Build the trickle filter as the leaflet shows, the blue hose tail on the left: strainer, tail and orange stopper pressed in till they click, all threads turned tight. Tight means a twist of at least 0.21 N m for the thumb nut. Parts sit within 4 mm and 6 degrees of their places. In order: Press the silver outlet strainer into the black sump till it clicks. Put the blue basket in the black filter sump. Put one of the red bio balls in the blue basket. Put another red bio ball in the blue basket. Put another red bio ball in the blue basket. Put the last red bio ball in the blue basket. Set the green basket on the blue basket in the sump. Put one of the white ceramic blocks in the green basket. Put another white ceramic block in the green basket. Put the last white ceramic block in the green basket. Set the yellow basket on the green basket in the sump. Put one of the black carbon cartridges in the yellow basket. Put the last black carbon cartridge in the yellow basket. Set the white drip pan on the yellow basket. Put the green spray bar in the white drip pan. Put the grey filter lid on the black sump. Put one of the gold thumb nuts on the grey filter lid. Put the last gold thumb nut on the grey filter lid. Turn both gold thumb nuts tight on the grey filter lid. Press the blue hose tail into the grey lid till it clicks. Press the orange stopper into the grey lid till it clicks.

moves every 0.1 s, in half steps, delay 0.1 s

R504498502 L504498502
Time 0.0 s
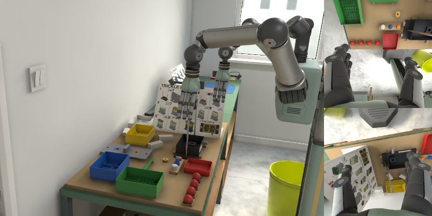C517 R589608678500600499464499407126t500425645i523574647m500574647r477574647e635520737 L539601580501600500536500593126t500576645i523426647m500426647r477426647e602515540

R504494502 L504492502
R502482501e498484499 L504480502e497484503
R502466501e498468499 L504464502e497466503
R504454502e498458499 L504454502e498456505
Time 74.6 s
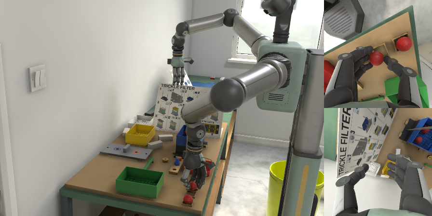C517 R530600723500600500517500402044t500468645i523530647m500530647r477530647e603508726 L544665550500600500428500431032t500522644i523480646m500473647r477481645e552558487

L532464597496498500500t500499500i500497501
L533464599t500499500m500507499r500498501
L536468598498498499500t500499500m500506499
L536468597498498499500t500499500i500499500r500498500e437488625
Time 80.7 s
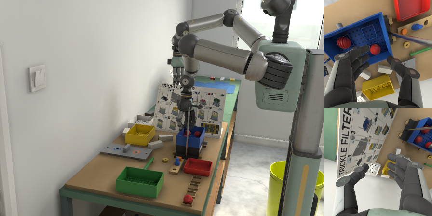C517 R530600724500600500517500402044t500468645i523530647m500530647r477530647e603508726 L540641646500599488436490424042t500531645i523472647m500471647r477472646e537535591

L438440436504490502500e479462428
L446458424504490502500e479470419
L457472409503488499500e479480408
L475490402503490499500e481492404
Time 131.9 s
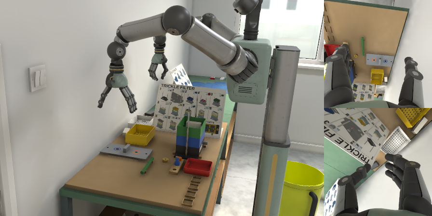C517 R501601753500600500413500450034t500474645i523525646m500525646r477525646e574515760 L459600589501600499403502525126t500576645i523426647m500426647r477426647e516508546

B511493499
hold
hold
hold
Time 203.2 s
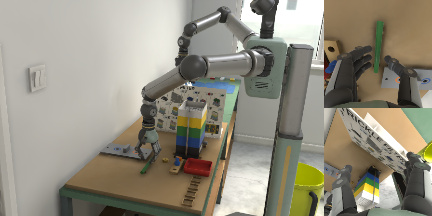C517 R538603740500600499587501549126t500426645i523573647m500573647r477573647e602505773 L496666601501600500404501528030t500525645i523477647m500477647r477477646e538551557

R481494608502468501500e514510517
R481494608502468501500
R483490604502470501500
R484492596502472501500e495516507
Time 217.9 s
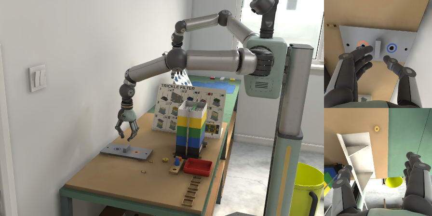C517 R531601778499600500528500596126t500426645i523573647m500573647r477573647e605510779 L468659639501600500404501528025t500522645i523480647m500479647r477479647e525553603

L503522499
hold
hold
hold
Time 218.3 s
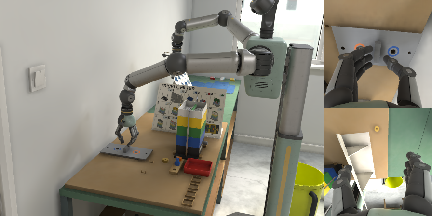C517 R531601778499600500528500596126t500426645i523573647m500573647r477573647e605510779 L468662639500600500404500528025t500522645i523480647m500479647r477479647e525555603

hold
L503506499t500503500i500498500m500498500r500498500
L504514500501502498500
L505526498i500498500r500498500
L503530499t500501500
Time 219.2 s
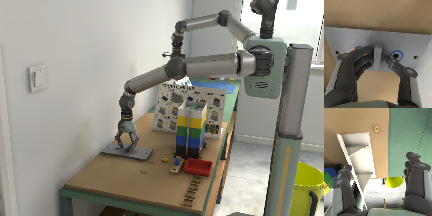C517 R531601778499600500528500596126t500426645i523573647m500573647r477573647e605510779 L468670639501600501404501529030t500525645i523477647m500477647r477477647e526561606

L503498499
hold
Lt500498500i500503500m500502500r500502500
Lt500495500i500506500m500506500r500506500
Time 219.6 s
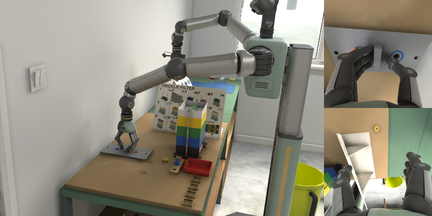C517 R531600778499600500528500596126t500426645i523573647m500573647r477573647e605510779 L468670639501600501404501529030t500525645i523477647m500477647r477477647e526561607

L503498497t500491500i500509500m500509500r500509500
Lt500489500i500506500m500505500
Lt500495500i500506500m500506500r500506500
Lt500495500i500500499m500505500r500505500
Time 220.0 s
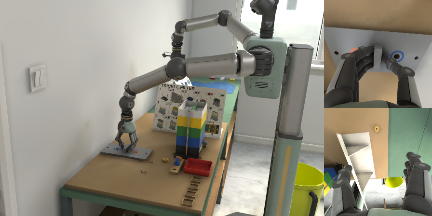C517 R531600778499600500528500596126t500426645i523573647m500573647r477573647e605510779 L468670639501600501404501529015t500517645i523484647m500484647r477485647e526561606

Lt500487494i500509497m500508497r500508497
Lt500474486i500515494m500514494r500514494
L503496499t500469481i500518492m500517492r500517492
L503482499500498500500t500472483i500516493m500515493r500515493
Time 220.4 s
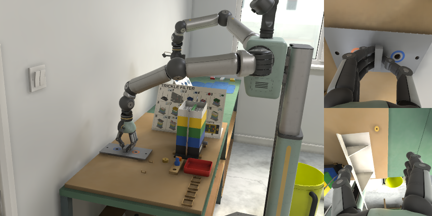C517 R531601778500600500528500596126t500426645i523573647m500573647r477573647e605510779 L468670639501600501404501529010t500514644i523486646m500487646r477487647e526561606

L504462502500494500500t500472484i500517493m500516493r500516493
L506434511500484500500r500517493
L508410521500474500500t500471483i500518492m500517492r500518492
L509398526499468502500
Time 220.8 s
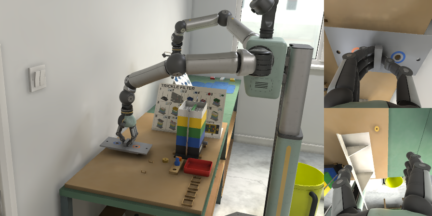C517 R531600778500600500528500596126t500426645i523573647m500573647r477573647e605510779 L468658641501600501402501518010t500514644i523486646m500486646r477487647e525554604

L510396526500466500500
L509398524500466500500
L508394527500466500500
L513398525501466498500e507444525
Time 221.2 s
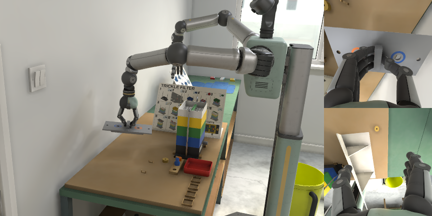C517 R531601778500600500528500596126t500426645i523573647m500573647r477573647e605510779 L469635647500600500400500492010t500514644i523486646m500486646r477487647e526542603

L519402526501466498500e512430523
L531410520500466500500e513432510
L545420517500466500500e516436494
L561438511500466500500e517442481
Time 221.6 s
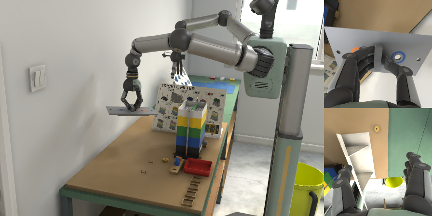C517 R531601778500600500528500596126t500426645i523573647m500573647r477573647e605510779 L476616653500600500406500467010t500514644i523486646m500486646r477487647e529527602

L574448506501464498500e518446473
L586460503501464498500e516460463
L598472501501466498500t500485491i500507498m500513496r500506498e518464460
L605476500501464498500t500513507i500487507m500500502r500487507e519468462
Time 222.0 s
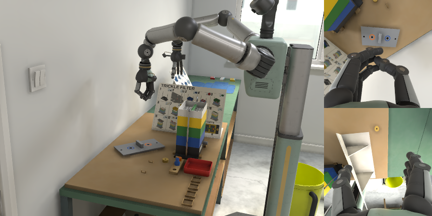C517 R531601778500600500528500596126t500426645i523573647m500573647r477573647e605510779 L493607654500600500418500443000t500498637i523503639m500488645r477503639e533516593

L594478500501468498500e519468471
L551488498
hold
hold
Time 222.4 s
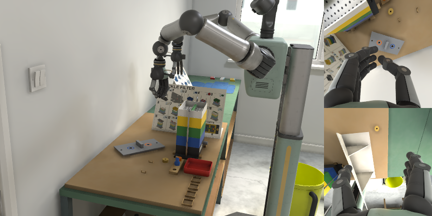C517 R531600778499600500528500596126t500426645i523573647m500573647r477573647e605510779 L506604654500600500426500432003t500510644i523490646m500489647r477490646e536512588

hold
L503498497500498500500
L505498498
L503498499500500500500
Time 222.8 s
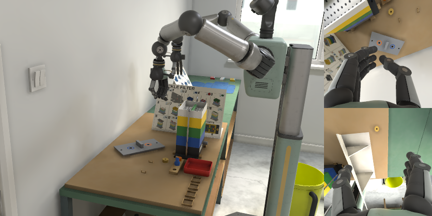C517 R531601778500600500528500596126t500426645i523573647m500573647r477573647e605510779 L505604654500600500427500432005t500512645i523489646m500489647r477489647e536512588

hold
hold
L496512498500502500500t500503500i500498500m500498500r500498500
L490530498t500506500i500494500m500495500r500494500
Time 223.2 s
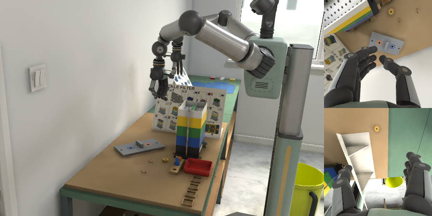C517 R531601778499600500528500596126t500426645i523573647m500573647r477573647e605510779 L505605654501600500427500432005t500512645i523489646m500489647r477489647e536512589

L482556496500506500500t500509500i500491500m500491500r500491500
L471576496500508500500t500511500i500489500m500490500r500489500
L467588496500510500500m500492500
L467592496501510503500
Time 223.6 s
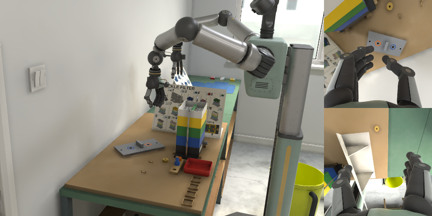C517 R531600778499600500528500596126t500426645i523573647m500573647r477573647e605510779 L500618654501600500424501436023t500521645i523480646m500480647r477480647e532518591

L467594496501510503500i500498500e481552529
L467594496501510503500e481562529
L466592498501510503500e481574529
L467594496500510500500e485576530
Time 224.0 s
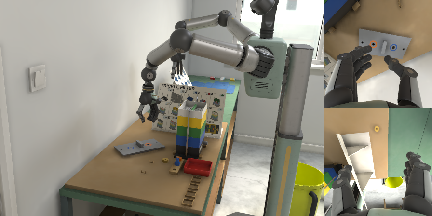C517 R531600778499600500528500596126t500426645i523573647m500573647r477573647e605510779 L491642654501600500418501442030t500525645i523477646m500477647r477477647e527534598

L467590496500510500500e488578532
L470580498501508503500e493576525
L479562498501506503500e498554525
L488538497e500534520
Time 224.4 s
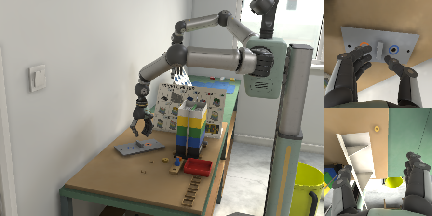C517 R531601778500600500528500596126t500426645i523573647m500573647r477573647e605510779 L485660653501600500415501447030t500525645i523477646m500477647r477477647e525549603

L494514499501502503500
hold
hold
L501498498500500500500
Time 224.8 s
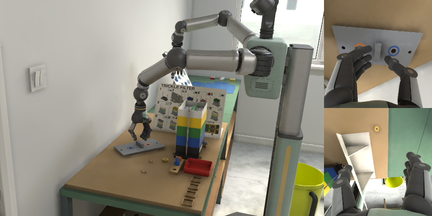C517 R531600778499600500528500596126t500426645i523573647m500573647r477573647e605510779 L484662653500600500414500448030t500525645i523477646m500477647r477477647e525550604

hold
L503500497
hold
L503506497
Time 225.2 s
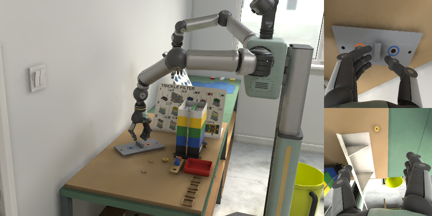C517 R531601778499600500528500596126t500426645i523573647m500573647r477573647e605510779 L484662653500600500414500448030t500525645i523477646m500477647r477477647e525551604

L503516497501500498500
L503528499
L501532498
L501530498
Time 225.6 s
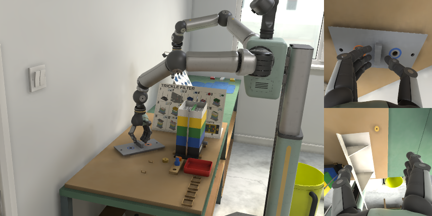C517 R531601778499600500528500596126t500426645i523573647m500573647r477573647e605510779 L484668653502600500414502448030t500525645i523477646m500477647r477477647e525555606

L501520498
hold
hold
L503498499
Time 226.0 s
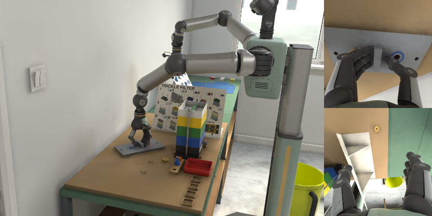C517 R531601778499600500528500596126t500426645i523573647m500573647r477573647e605510779 L484671653501600500414501448030t500525645i523477646m500477647r477477647e525557606

hold
Lt500499500i500501500m500502500r500502500
Lt500496500i500505500m500505500r500506500
Lt500492500i500508500m500509500r500509500
Lt500489500i500511500m500510500r500511500
Li500505500m500505500r500506500
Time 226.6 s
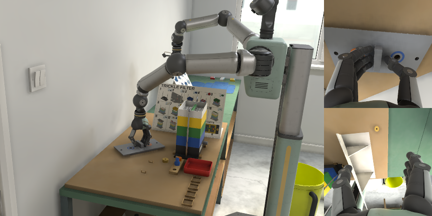C517 R531601778499600500528500596126t500426645i523573647m500573647r477573647e605510779 L484671653501600500414501448023t500522645i523481647m500481647r477481647e525557606

Lt500496500i500505500m500501500r500501500
Lt500494498i500503499m500504499r500504499
Lt500481490i500511495m500512495r500513495
L501496498t500470482i500518492m500519492r500520491
L503482499500498500500t500469481i500518492m500518492
L503460499m500518492
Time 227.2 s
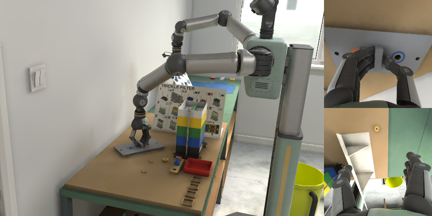C517 R531601778500600500528500596126t500426645i523573647m500573647r477573647e605510779 L484670653501600500415501448010t500515644i523487646m500487646r477487647e525556606

L503430503500492500500t500469482i500519492m500519492r500519491
L506406507500486500500t500469481r500520491
L507394509500482500500m500520491
L507388509500482500500
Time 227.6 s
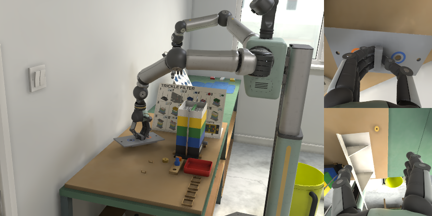C517 R531601778500600500528500596126t500426645i523573647m500573647r477573647e605510779 L484654655501600500419501442009t500514644i523487646m500487646r477487647e525546602

L505390509500482500500
L507390509500482500500
L514394508498482499500
L525392509500480500500e514430502
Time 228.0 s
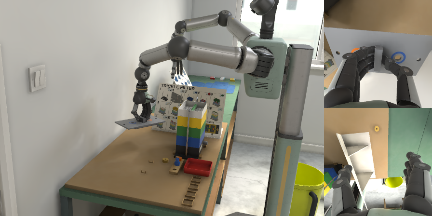C517 R531601778500600500528500596126t500426645i523573647m500573647r477573647e605510779 L485634657500600500426501433009t500514644i523487646m500487646r477487647e526537600

L546402505500478500500e521420492
L567414501500478500500e524426480
L585434496501478498500e525436472
L597448492501478498500e523450467
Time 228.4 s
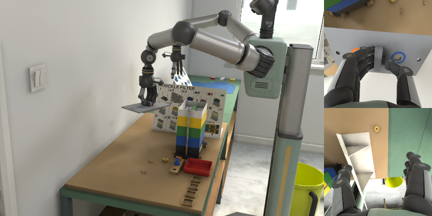C517 R531601778500600500528500596126t500426645i523573647m500573647r477573647e605510779 L496612658500600500439500421009t500514644i523487646m500487646r477487647e532517594

L604462491501480498500e523460468
L608468493501480498500e524462471
L608468493501480498500e521470476
L606468492501482498500e517480477
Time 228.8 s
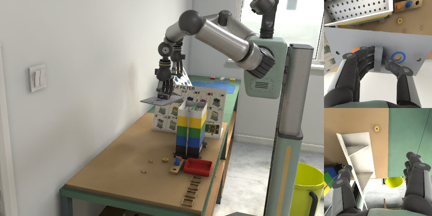C517 R531601778500600500528500596126t500426645i523573647m500573647r477573647e605510779 L518604656500600500452500412009t500514644i523487646m500487646r477487647e538509586

L606468492501482498500e522470484
L606470492501480498500e527462492
L608480493499480497500e520472498
L596496494499484497500e507488503
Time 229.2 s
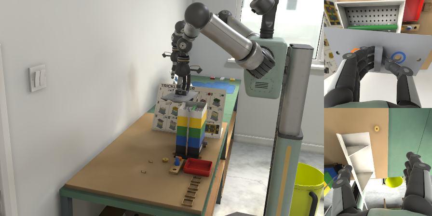C517 R531601778500600500528500596126t500426645i523573647m500573647r477573647e605510779 L538598655499600500464500407009t500514644i523487646m500487646r477487647e542503583

L561514496501490498500
L520526498
L503522499
hold
